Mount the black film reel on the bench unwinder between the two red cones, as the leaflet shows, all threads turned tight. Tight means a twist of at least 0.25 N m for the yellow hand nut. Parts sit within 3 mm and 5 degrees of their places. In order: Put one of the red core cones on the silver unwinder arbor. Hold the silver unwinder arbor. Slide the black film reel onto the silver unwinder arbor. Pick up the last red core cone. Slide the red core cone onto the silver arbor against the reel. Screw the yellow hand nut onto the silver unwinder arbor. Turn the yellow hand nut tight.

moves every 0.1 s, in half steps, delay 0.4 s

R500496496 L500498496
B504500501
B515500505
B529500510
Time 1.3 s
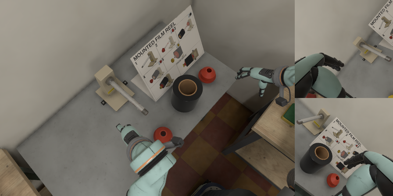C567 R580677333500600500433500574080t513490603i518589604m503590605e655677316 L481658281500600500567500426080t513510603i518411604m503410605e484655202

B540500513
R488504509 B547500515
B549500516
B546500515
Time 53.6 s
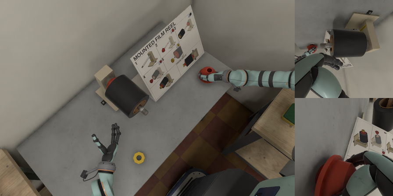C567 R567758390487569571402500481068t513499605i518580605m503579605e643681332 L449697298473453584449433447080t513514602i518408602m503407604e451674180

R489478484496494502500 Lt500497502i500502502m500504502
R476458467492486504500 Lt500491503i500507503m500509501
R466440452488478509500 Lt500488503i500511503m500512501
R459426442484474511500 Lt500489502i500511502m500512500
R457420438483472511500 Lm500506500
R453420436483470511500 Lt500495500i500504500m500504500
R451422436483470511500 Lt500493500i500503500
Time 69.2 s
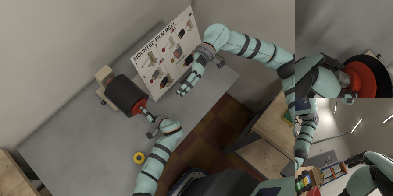C567 R517656322435560453487430430080t513487602i518591603m503592604e613666344 L481731331429499570491401489034t513485604i518437605m504438605e484694235

Lt500501500i500498500m500498500
L494496502t500502500i500498500m500498500
L496496498t500503500i499497500m500496500
L513498483t500508500i499491500m500491500
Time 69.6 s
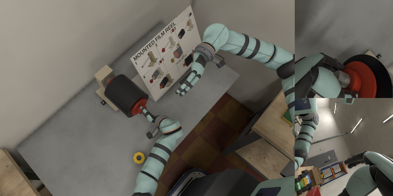C567 R517657322435560453487430430080t513487602i518591603m503592604e613666344 L481731332429499570491401489037t513486604i518436605m504437606e484694235

L532498462502500500500t500512500i499484500m500484500
L541502440497494488500t500514500i500484500m500483500e491524472
L539506430495486474500i500491500m500490500e493528470
L519510439492480464500i500498500
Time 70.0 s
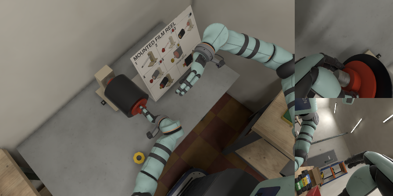C567 R517657323435560453486430430080t513487602i518591603m503592604e613666344 L482731331429498571491401489045t513490604i518432605m503433605e484695234

L496514454488478457500
L484516461488476453500
L482518461488474453500
L482516461488476455500
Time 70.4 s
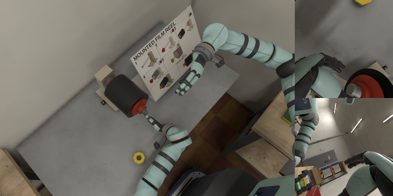C567 R517657322435560453487430430080t513487602i518591603m503592604e613666344 L489734317424518562471404492073t513503604i518418605m503418605e482701228

L482514461488476455500
L482514461488476455500
L482514461488476455500
L480514463490476454500
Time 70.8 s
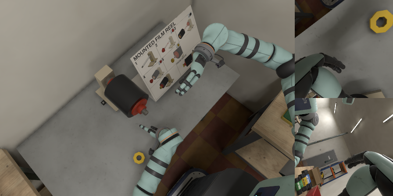C567 R517657323435560453486430430080t513487602i518591603m503592604e613666344 L485739308426550545441420492073t513504604i518418605m503418605e479704222

L478516463490476454500
L478516461488476455500
L478516461488478455500
L478516461488478455500
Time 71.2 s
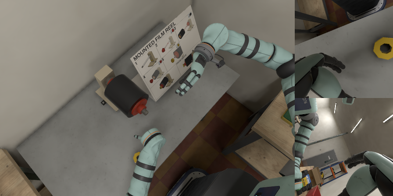C567 R517657323435560453486430430080t513487602i518591603m503592604e613666344 L482744299442577527418444485073t513504604i518418605m503418605e476705217

L478518461488476455500
L478520461488476455500
L478520463490478456500
L485528471492484468500
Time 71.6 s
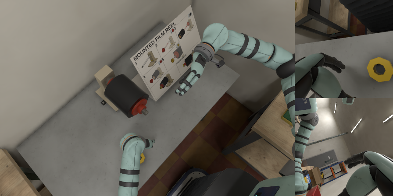C567 R517657323435560453486430430080t513487602i518591603m503592604e613666344 L478748292466593512408470475073t513504604i518418605m503418605e474706211

L491532482495490482500
L496520490498496492500
hold
hold
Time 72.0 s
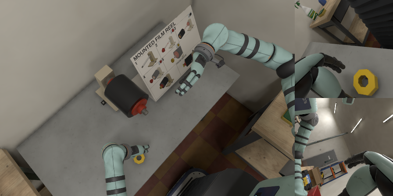C567 R517657323435560453486430430080t513487602i518591603m503592604e613666344 L474755284497600501408498461073t513504604i518418605m503418605e473708207

hold
L502498498t500497500i500502500m500502500
L504500496t500495501m500501500
L506504494500498500500t500488501i500507501m500503500
L506506494t500497500i500501500m500501500
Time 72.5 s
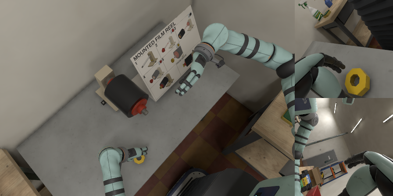C567 R517657323435560453486430430080t513487602i518591603m503592604e613666344 L474757283499600500408500460073t513504604i518418605m503418605e474708207

L506506494t499502500m500501500
L506506494
L506506496
L504506496
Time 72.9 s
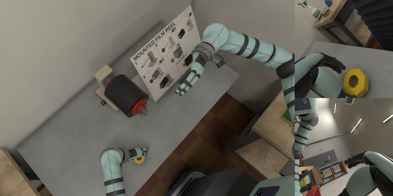C567 R517657323435560453486430430080t513487602i518591603m503592604e613666344 L475758282500600500409500459061t513495605i518423606m503420605e474709206

L502508496
L500508498
L500508498
L502508498
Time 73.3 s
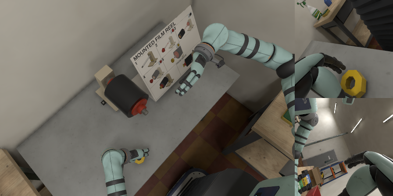C567 R517657323435560453486430430080t513487602i518591603m503592604e613666344 L476760282499600500409499459068t512501605i518421605m503420605e475710206

L502506498
hold
hold
hold
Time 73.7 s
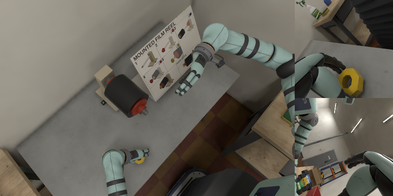C567 R517657323435560453486430430080t513487602i518591603m503592604e613666344 L476763282500600500409500459068t512501605i518421605m503420605e476711206

Lt500496500i500505500m500505500
Lt500491500i500511500m500511500
Lt500490500i500511500m500512500
Lt500491500i500511500m500512500
Lt500491500i500512500m500512500
Lt500497500i500502500m500501500
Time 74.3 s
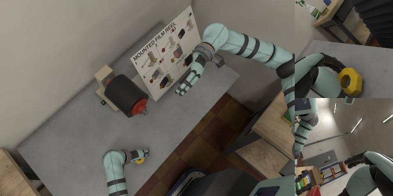C567 R517657323435560453486430430080t513487602i518591603m503592604e613666344 L476763282499600500409500459060t512498605i518425606m503424606e476711206

Lt501484499i500508499m500503499
Lt502472495i499514497m500506497
Lt502469493i499517496m500509497
Lt502469493i499520496m500511497
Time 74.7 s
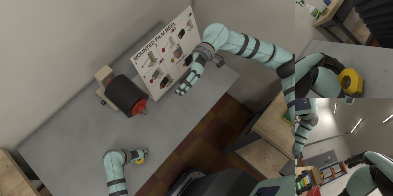C567 R517657323435560453486430430080t513487602i518591603m503592604e613666344 L476763282499600500409500459047t513494605i518434606m503434606e476711206

Li500521495m500513497
hold
hold
L506488506506502510500
